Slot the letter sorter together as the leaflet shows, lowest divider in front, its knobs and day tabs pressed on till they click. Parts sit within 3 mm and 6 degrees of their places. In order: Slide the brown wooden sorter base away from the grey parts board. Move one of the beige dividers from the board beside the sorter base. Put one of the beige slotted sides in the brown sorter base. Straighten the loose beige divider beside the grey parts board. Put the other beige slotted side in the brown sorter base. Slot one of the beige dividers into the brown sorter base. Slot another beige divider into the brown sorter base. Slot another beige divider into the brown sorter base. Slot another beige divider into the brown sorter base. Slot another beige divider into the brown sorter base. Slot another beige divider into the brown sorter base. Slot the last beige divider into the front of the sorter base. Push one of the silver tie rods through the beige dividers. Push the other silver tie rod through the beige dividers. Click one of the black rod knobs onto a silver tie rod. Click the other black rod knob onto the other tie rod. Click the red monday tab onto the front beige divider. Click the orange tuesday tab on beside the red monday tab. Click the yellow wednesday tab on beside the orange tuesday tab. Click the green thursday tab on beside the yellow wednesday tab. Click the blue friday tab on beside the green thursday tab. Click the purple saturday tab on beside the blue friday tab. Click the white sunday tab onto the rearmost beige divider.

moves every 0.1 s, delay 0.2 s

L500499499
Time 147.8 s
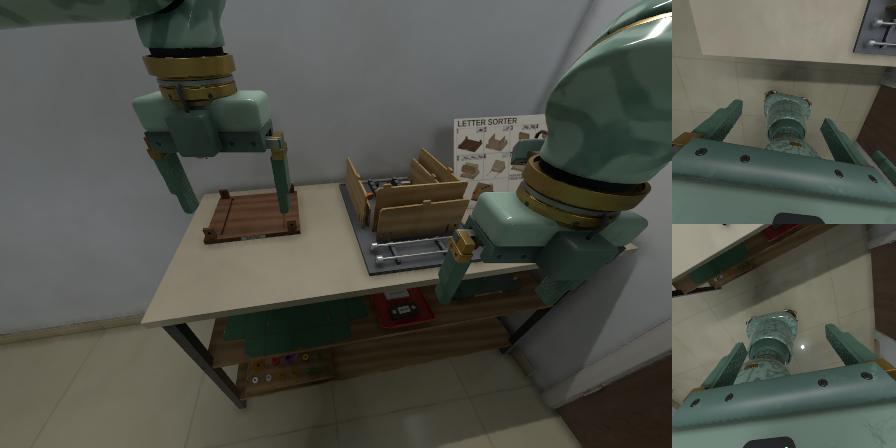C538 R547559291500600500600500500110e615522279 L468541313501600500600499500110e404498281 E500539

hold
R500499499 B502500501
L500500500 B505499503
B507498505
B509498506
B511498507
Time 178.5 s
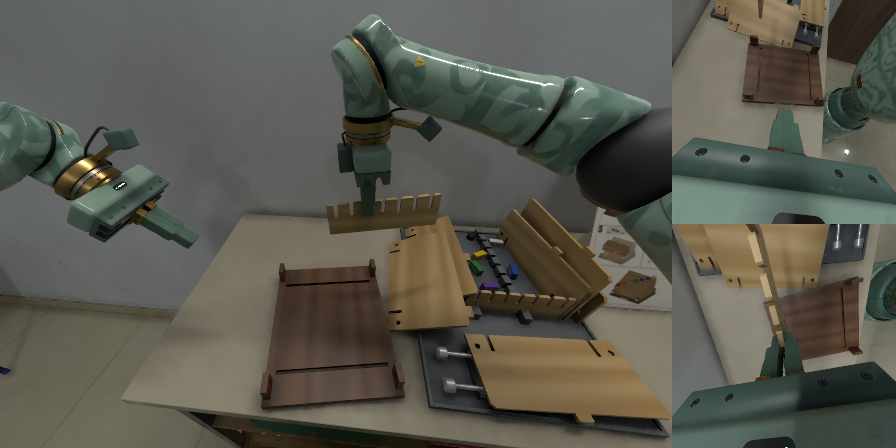C538 R512561336508600500505499400005e568521301 L442563320570571494491500400000e370539261 E500539

R487558503e490540505
R497557501
R500550500
R501536500
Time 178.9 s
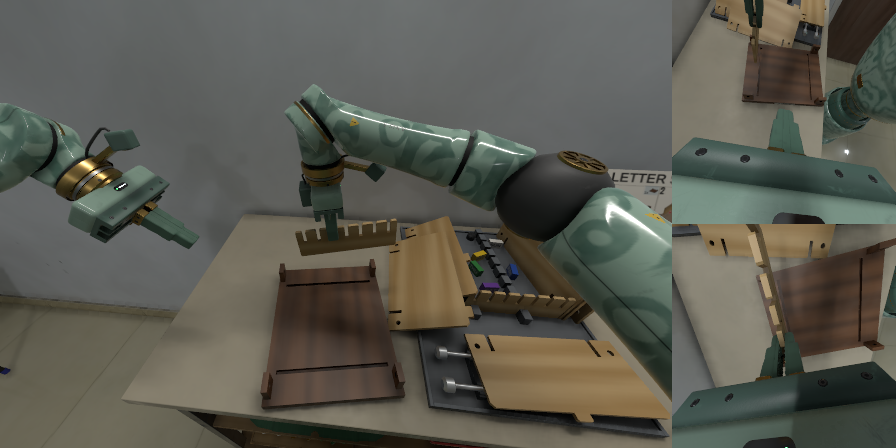C538 R499580338509600500507500400005e556534303 L442563320570571494491500400000e370540261 E500539

R500522500
R500509500
R500503499
hold
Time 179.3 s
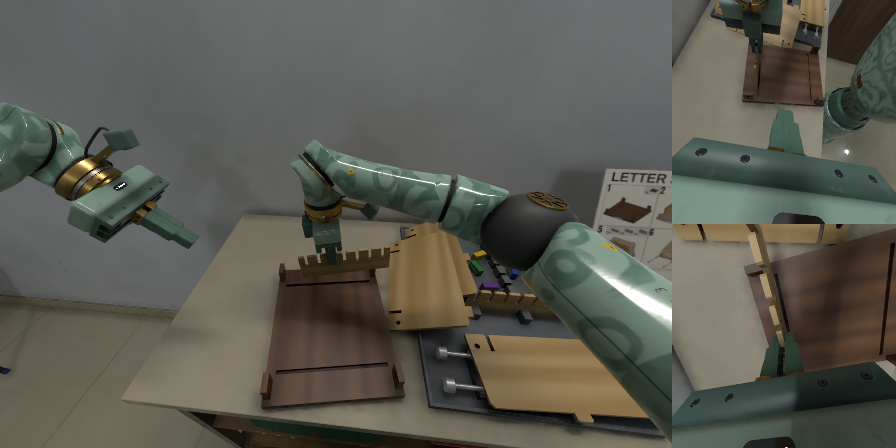C538 R499597338509600501507500400005e557544303 L442563320570571494491500400000e370539261 E500539

R501499499
hold
hold
hold
R500500499
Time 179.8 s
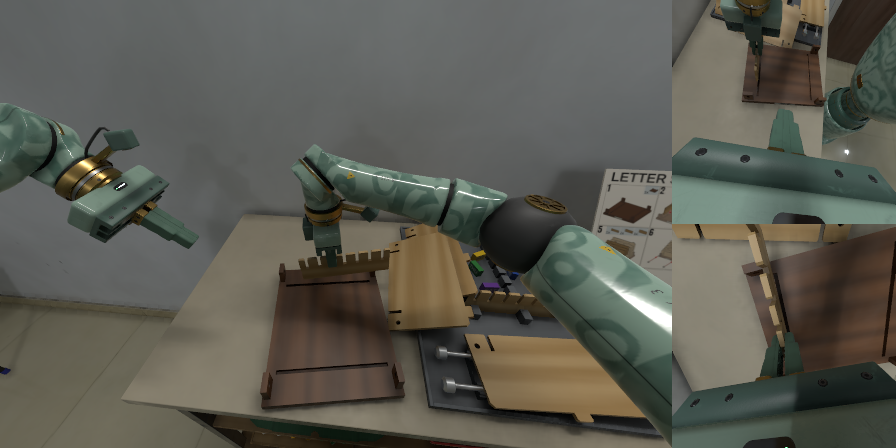C538 R499597338509600501507500400005e557544303 L442563320570571494491500400000e370540261 E500539

R499502498
R498504498
R497505497500500501500
R497505497
R498504497
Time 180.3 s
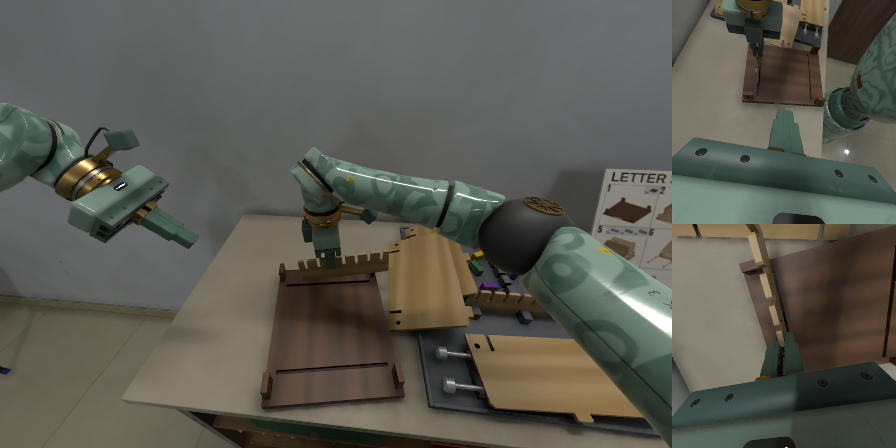C538 R498599338509600501507500400005e557545303 L442563320570571494491500400000e370540261 E500539

R498504498
R498504498500501500500
R499504499
R500503500
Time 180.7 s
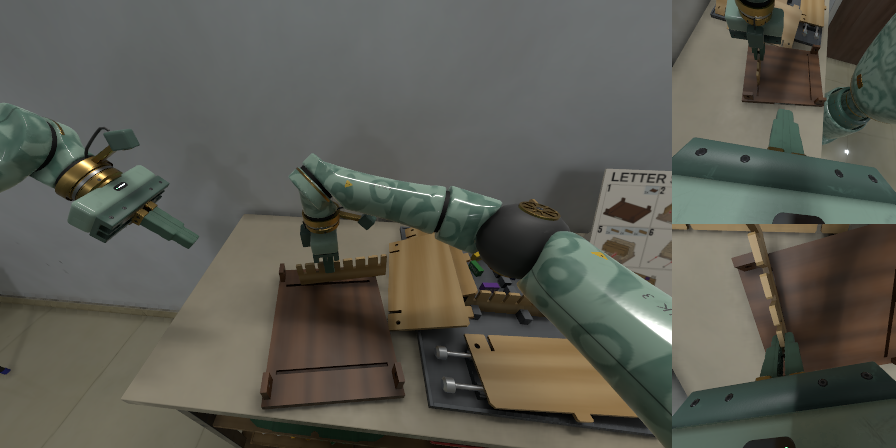C538 R497601337508600501507500400005e557547303 L442563320570571494491500400000e370540261 E500539

R500502501
R499500501
R499500501
R499499501
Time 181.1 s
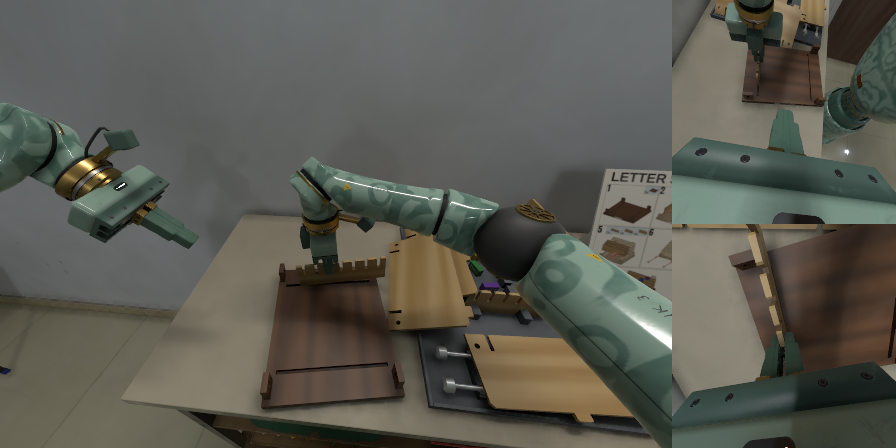C538 R497602337508600500506500400005e556548303 L442563320570571494491500400000e370540261 E500539

R499500502
hold
R499501499500500501500
R498502497
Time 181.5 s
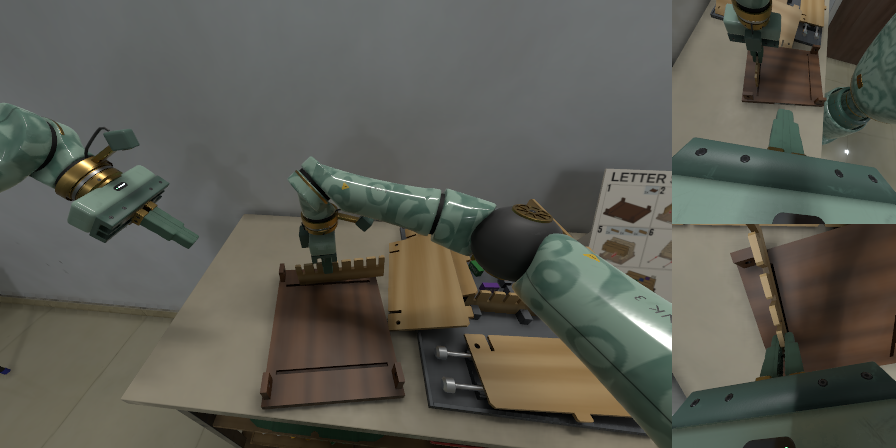C538 R496602338508600500506500400005e555548303 L442563320570571494491500400000e370540261 E500539

R497502497500500501500
R497503498500499502500
R499504498499499503500
R502505499499500503500
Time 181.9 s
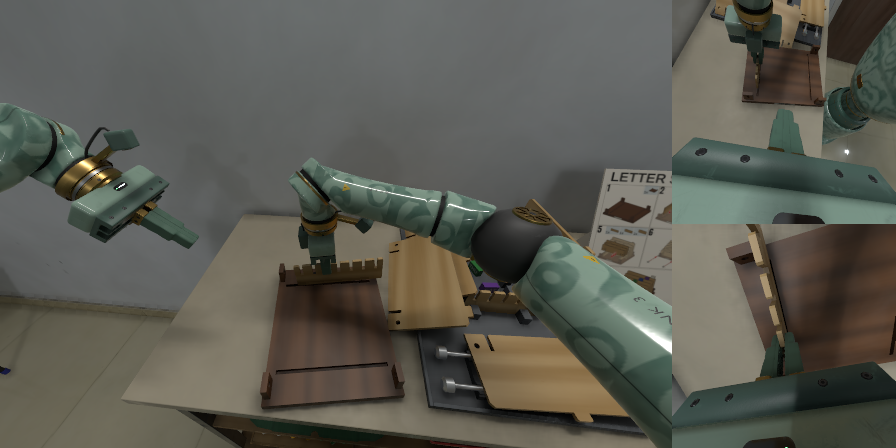C538 R495603337506600501506500400005e555549303 L442563320570571494491500400000e370540261 E500539

R502506499499500503500
R502506499500500502500
R502506499500500501500
R499500500499500500500
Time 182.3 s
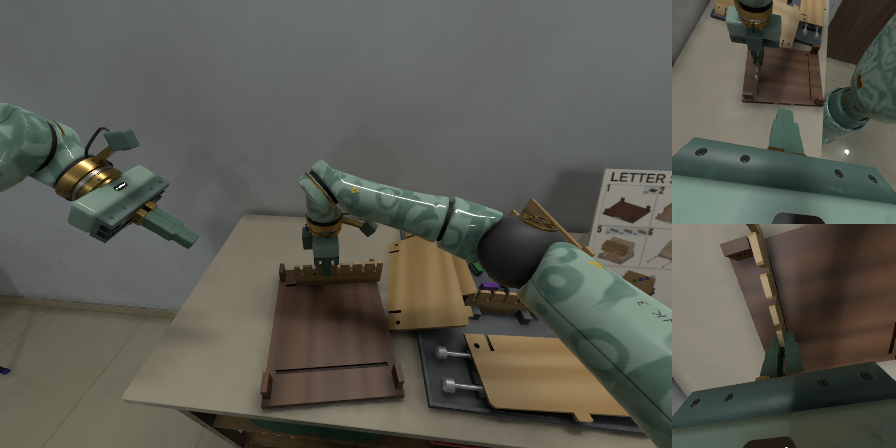C538 R495604337500600500506500400005e558551303 L442563320570571494491500400000e370540261 E500539

R499500500
hold
hold
hold
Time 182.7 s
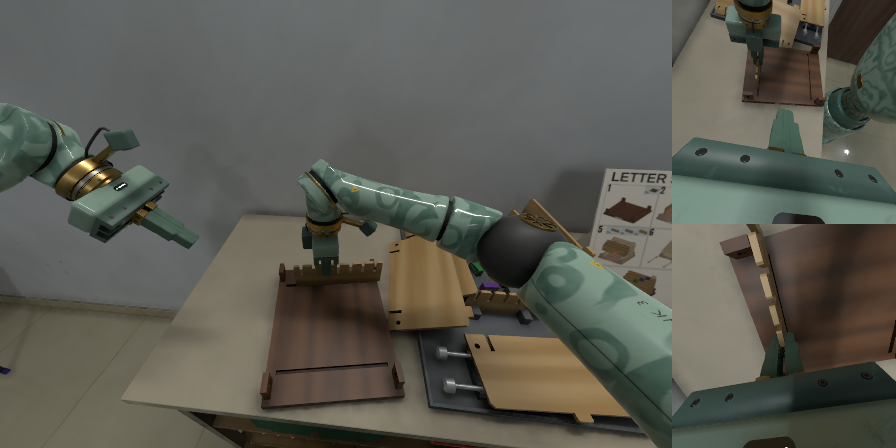C538 R495604337500600499506499400005e558551302 L442563320570571494491500400000e370540261 E500539

hold
R501495498500500499500
R502490498500500498500
R504485499501500495500
R506485499501500493500
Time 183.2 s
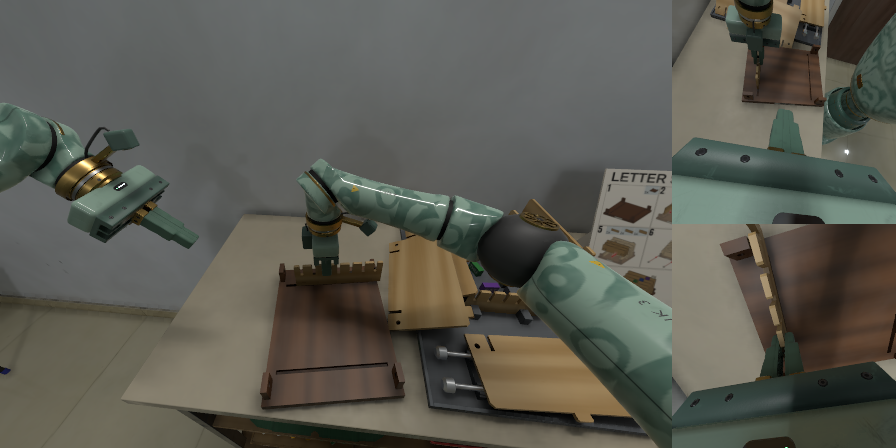C538 R496602337501600500506500400005e558550303 L442563320570571494491500400000e370539261 E500539

R504490499
R502496499500500498500
hold
hold
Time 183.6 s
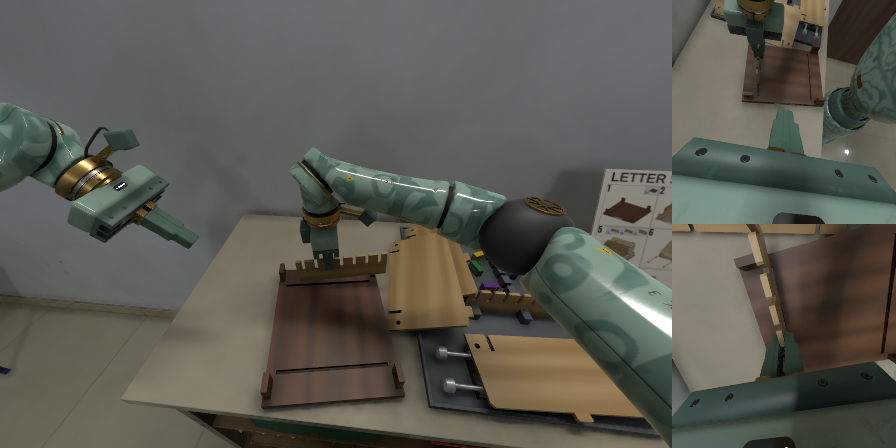C538 R497598337507600500506500400005e557545303 L442563320571571494491500400000e370540261 E500539

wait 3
R500501500
R500503499
R500505498500500499500
R500505498
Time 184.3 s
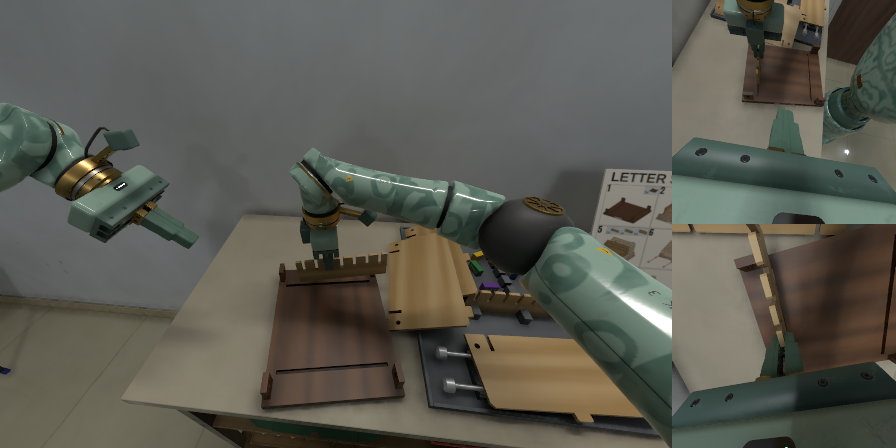C538 R497599337508600500507500400005e557545303 L442563320570571494491500400000e370540261 E500539

R500505499
R500505499
R500504499
R499502500
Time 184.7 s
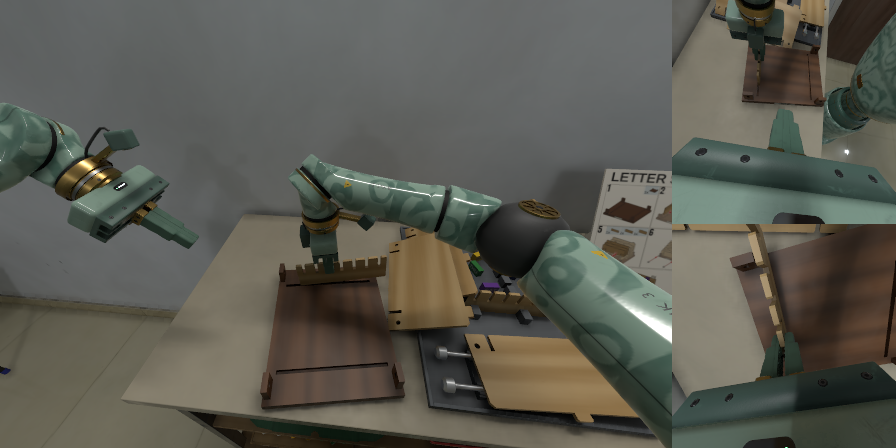C538 R497601337508600500507500400005e556546303 L442563320570571494491500400000e370540261 E500539

R499501501
R500500501
R500500501
R499499502
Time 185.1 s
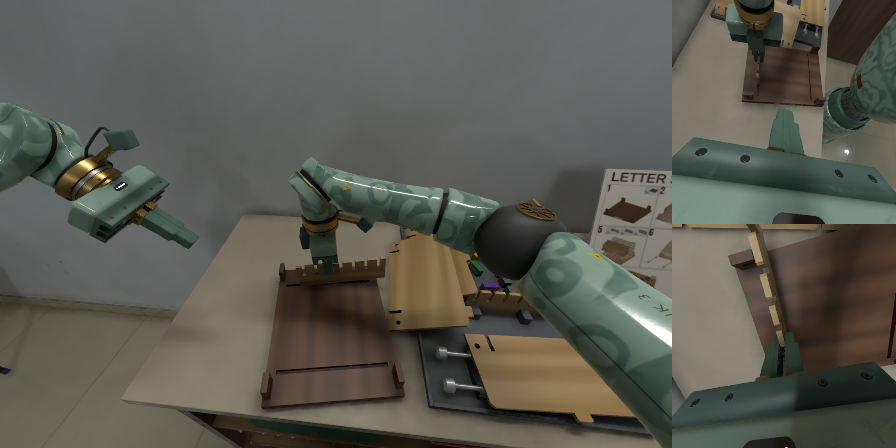C538 R497602337508600500506500400005e556547303 L442563320570571494491500400000e370540261 E500539

hold
R499500501
R499501499
R499502498
